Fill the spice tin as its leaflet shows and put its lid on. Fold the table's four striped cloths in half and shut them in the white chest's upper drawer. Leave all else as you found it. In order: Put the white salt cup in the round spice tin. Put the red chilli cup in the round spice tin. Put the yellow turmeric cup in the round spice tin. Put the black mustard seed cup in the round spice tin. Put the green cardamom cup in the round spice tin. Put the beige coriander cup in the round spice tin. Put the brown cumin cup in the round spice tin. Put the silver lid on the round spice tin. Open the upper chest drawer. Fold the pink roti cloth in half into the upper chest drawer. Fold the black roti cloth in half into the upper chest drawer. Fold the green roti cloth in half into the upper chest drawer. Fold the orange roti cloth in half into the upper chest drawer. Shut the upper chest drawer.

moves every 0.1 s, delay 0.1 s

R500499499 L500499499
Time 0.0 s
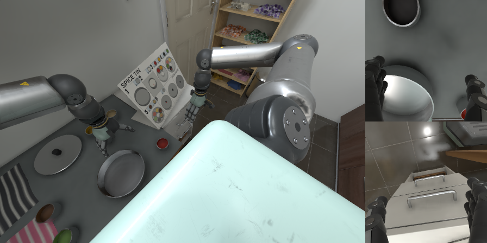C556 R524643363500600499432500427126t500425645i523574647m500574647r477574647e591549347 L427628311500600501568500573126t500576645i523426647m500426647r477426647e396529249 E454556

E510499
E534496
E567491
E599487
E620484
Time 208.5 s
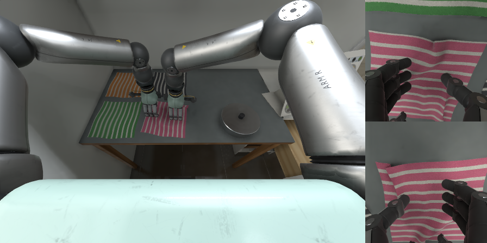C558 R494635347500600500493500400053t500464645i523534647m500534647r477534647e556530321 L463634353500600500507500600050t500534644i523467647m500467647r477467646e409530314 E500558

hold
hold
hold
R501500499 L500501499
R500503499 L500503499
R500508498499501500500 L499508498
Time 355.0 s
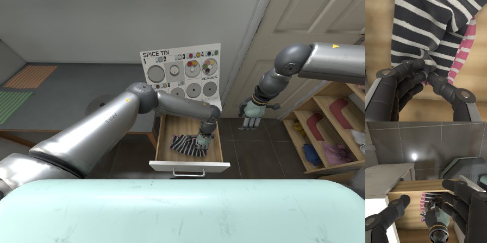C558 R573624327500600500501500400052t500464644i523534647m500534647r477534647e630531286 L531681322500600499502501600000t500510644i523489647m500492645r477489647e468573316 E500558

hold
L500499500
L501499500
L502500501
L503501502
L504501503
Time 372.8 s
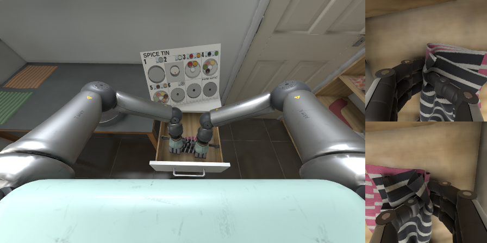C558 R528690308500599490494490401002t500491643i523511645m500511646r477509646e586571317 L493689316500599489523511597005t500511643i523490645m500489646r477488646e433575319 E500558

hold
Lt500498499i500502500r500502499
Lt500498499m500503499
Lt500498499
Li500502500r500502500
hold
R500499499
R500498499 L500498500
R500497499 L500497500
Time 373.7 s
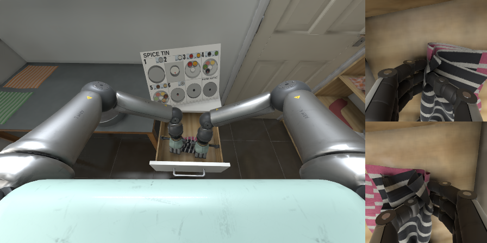C558 R528690308500599490494490401002t500491643i523511645m500510646r477508646e586571317 L493689316500599489523511597002t500510643i523492646m500490646r477490646e433574319 E500558

R500497499 L499497499t500499500m500502500
L499498499
Li500499500
L500499499t500500501r500499500
Lt500501501m500501500r500499501
hold
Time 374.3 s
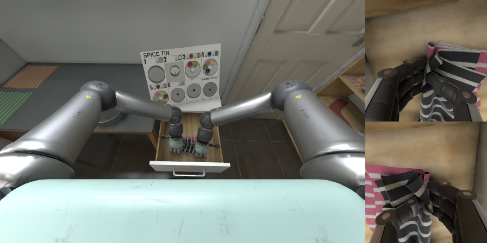C558 R529689308500599490494490401002t500491643i523510645m500510646r477508646e587571317 L493688316500599489523511597003t500511644i523491646m500491647r477490646e433574319 E500558

hold
Lt500501500
Lt500496499i500497501m500505498r500499500
hold
hold
Lt500496499
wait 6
Rt500503500i500500501m500496498r500503501
hold
hold
Ri500501501m500496498
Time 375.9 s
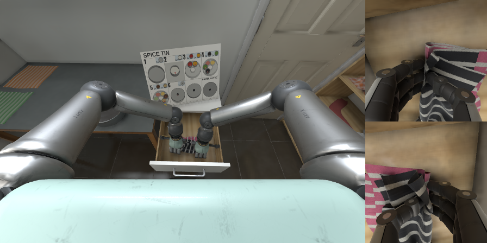C558 R528689308500599490494490401001t500492644i523511647m500510646r477511647e587571317 L493688316500599489523511597001t500509644i523489647m500491647r477489646e433574319 E500558

Rt500502500
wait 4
R500498500m500492497 L500498500m500507496
R500497500 L500497500501500500500
R499495501501500500500 L499496500
R499494501 L499494500502500500500
R500493501502501500500 L500493501502499500500
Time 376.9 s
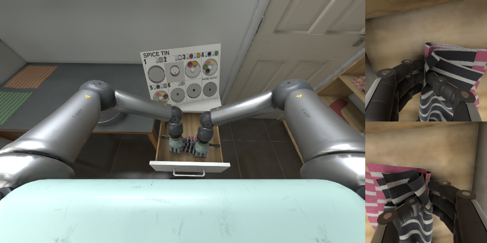C558 R528688308500600490494490401001t500491644i523511647m500510646r477511647e587570317 L493686317500600491523509597001t500509644i523489647m500491646r477489646e432573319 E500558

R500492502e499493502 L500493501502499500500
R500492502502500500500 L500492501502499500500
R499493502502500500500 L500492501502499500500
R500493502502501500500 L500492501
R500492502502501500500 L499493501501499500500
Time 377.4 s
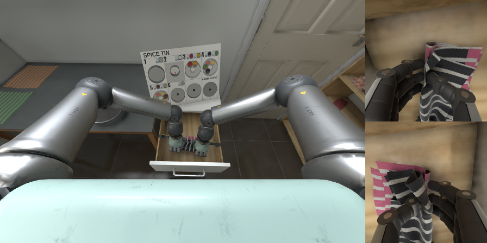C558 R528684310500600494493494400001t500491644i523511647m500510646r477511647e588567318 L493682318500600494521506598001t500509644i523489647m500491646r477489646e431571320 E500558

R500492501 L499493501502499500500
R500493501501500499500 L500493500
R500495501 L500495500501500500500
R499497500501500500500 L500497500
hold
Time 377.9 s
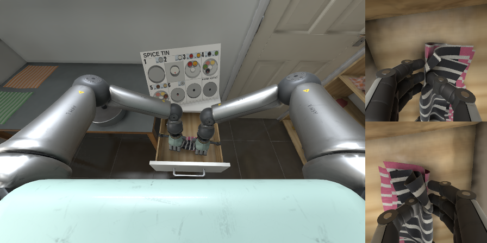C558 R528681311500600496493496400001t500491644i523511647m500510646r477511647e588565318 L493680318500600496520504598001t500509644i523489647m500491646r477489646e431569320 E500558

hold
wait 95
Ri500506500m500507501r500507500
hold
hold
hold
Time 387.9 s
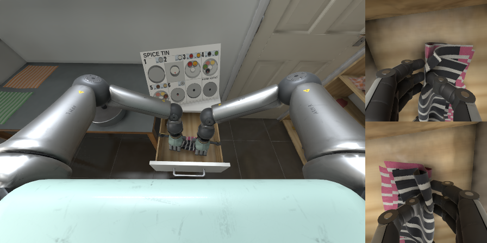C558 R528681311500600496493496400005t500493644i523517647m500516647r477518647e588565318 L493680318500600496520504598001t500509644i523489647m500491646r477489646e431569320 E500558

hold
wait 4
Ri500494500m500486497r500493500
hold
Rm500488497
hold
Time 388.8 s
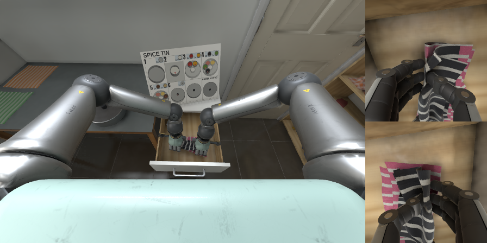C558 R528681311500600496493496400000t500492644i523513647m500510646r477513647e588565318 L493680318500600496520504598001t500509644i523489647m500491646r477489646e431569320 E500558

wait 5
R500499500
R500498500 L500498500501499500500
R500495501501500500500 L500495500
R500492501 L499491501501499500500
R500489502502501500500 L499489502502499500500
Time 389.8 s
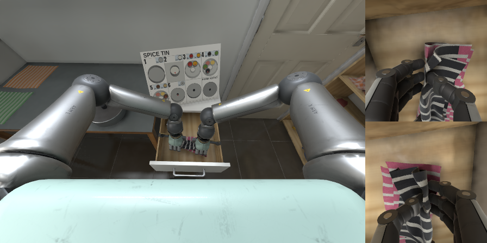C558 R528679311500600497493497400000t500492644i523512647m500509646r477512647e588564318 L493678319500600497519503598001t500509644i523489647m500491646r477489646e430568320 E500558

R500487502502501500500 L499488502
R500486502502500500500 L500487502502499500500
R500487502502500500500 L500486503
R499487503 L499487503502499501500
R499487503501501500500 L499487502502498501500
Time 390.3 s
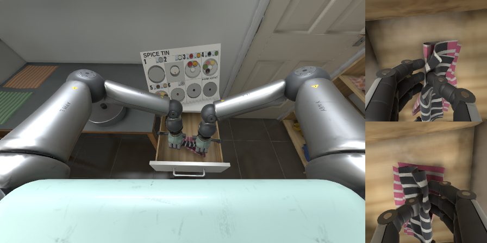C558 R528672313500600500492500400000t500492644i523512647m500509646r477512647e590559318 L493671321500600501517500599001t500509644i523489647m500491646r477489646e429564321 E500558

R500487503502501500500 L500487502502498500500
R500486503 L500486503
R500486505502500500500 L500487504502499500500
R500487507503500499500 L500487506502498500500e499490501
R500487510503499499500 L500487508502498500500e499490501
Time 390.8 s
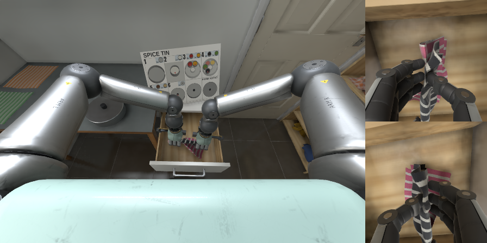C558 R529666316500600504491504400000t500491644i523512647m500509646r477512647e591555318 L493665323500600504514496599001t500509644i523489647m500491646r477489646e428559321 E500558

R500487512503498500500 L500487510503498500500e499491501
R501487514503498500500 L501488510503497500500e499492501
R501486515503499500500 L501486512503497500500e500490501
R500486515503499500500 L501487511503497500500
R500487514503498500500 L500487511504497500500
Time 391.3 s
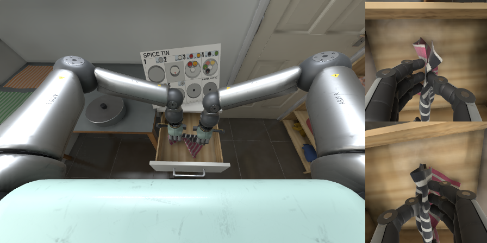C558 R529659323500600509493509401000t500491644i523512647m500509646r477512647e592549318 L493658329500600509509491599001t500509644i523489647m500491646r477489646e428554322 E500558

R501487514503498499500e499488500 L500488511504497500500
R501486515503499499500e499487500 L500487512503497499500
R500486514503499500500 L501487512503498499500
R500487514503498500500 L501487512503498500500
R501490512503498500500 L501490509503498500500
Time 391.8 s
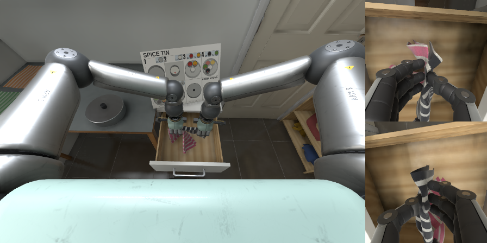C558 R529652332500599515497515401000t500491644i523512647m500509646r477512647e593543318 L494651336500599515504485599001t500509644i523489647m500491646r477489646e428550322 E500558

R501491510503499500500 L500491507502498500500
R500494505 L499494504
R500497502 L500497502501499500500
L500499500
R500499499
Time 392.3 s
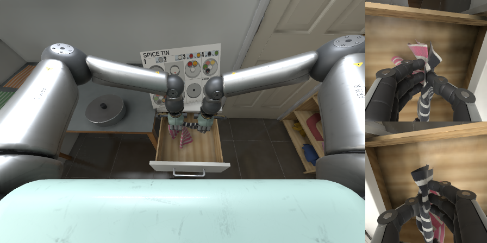C558 R529649336500598517498517402000t500491644i523512647m500509646r477512647e593542317 L494648339500598517502483598001t500509644i523489647m500491646r477489646e428548322 E500558

hold
hold
hold
hold
hold
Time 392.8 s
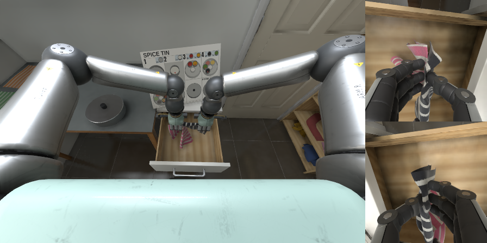C558 R529649336500598517498517402000t500491644i523512647m500509646r477512647e593542317 L494648339500598517502483598001t500509644i523489647m500491646r477489646e428548322 E500558

hold
hold
hold
R500498499 L500498499
R500494499 L500495499
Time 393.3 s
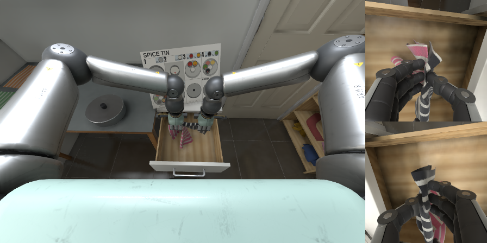C558 R530649336500598517498517402000t500491644i523512647m500509646r477512647e593541317 L494648339500598517502483598001t500509644i523489647m500491646r477489646e428548322 E500558

R501490498 L501492498
R502486498499500500500 L503488498499500500500e503485500
R503483498 L504485497e508477500
R504481497499500500500 L504483497499500500500
R503480497499500500500 L504483498499500500500
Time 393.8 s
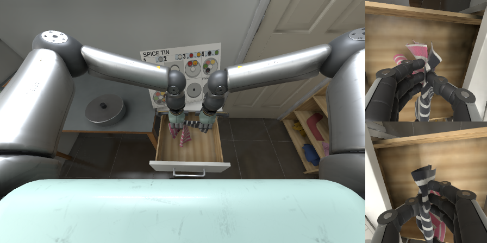C558 R531642335499599516498516401000t500491644i523512647m500509646r477512647e596537315 L495642338500599516502484599001t500509644i523489647m500491646r477489646e430541322 E500558

R503481497 L504483498499500500500
R504481498499500500500 L504484498498500500500e504485499
R506483498499500500500 L506485498e509479498
R509486498499500500500 L509488498e511485499
R512490498 L513492498e514493500
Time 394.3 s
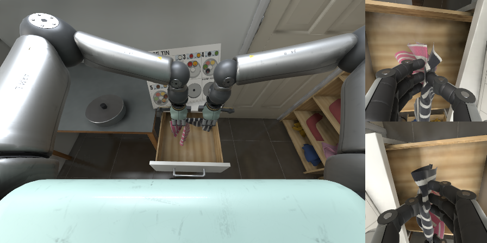C558 R534633334499599514498514401000t500491644i523512647m500509646r477512647e600531312 L499634337500599514502486599001t500509644i523489647m500491646r477489646e433533321 E500558

R515492499499500500500 L516495499499500500500
R517495499 L518498499
R519496499e514496490 L519498499
R519497499499500499500 L518499499
R518496499 L518499499
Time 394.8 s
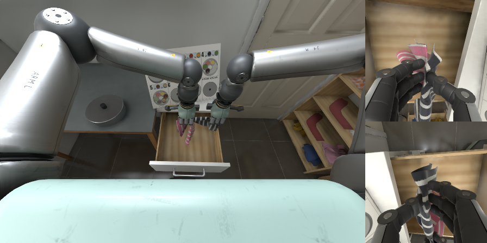C558 R544630334500599513498513401000t500491644i523512647m500509646r477512647e608529307 L510633337500599513502487599001t500509644i523489647m500491646r477489646e442532322 E500558

R518496499 L519499499
R518496499 L519498500499500500500e521496498
R519496499 L519498499e523490496
R519496499499500500500 L518498499e520494497
R518496499 L518498499e519501498
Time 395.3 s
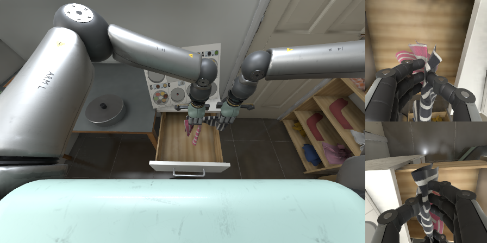C558 R554629334500599512498512401000t500491644i523512647m500509646r477512647e617529300 L519633337499599512502488599001t500509644i523489647m500491646r477489646e453530321 E500558

R517496500 L518499500e519504498
R518496500 L518499500e519502497
R518496499 L519498499500500499500
R519496499 L519498499
R518496499 L519499499499500500500
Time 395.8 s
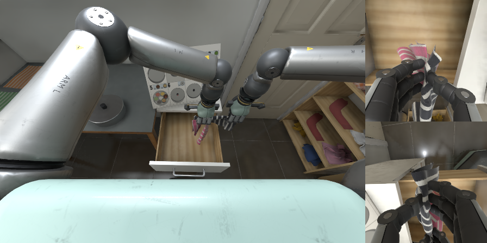C558 R564627335500599512498512401000t500491644i523512647m500509646r477512647e624530293 L530633338500599511502489599001t500509644i523489647m500491646r477489646e463531319 E500558

R517496499499500500500 L518499499
R516497499 L516499499
R513497500 L512498499
R509497499 L509498499
R504497499 L504499500
